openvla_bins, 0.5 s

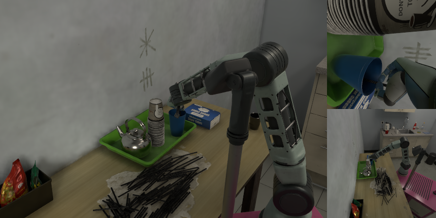R 78 -1 1512, 51 37 78, -77 -20 60, 0, tips 15 30 91, 16 44 92, 6 37 57, -8 34 51, -18 34 46. Camera 852, 0 -88 -48

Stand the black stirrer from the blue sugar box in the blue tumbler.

128 133 130 127 126 135 0 128 128 128 128 128 128 128 128 128 128 128 128 128 128 128
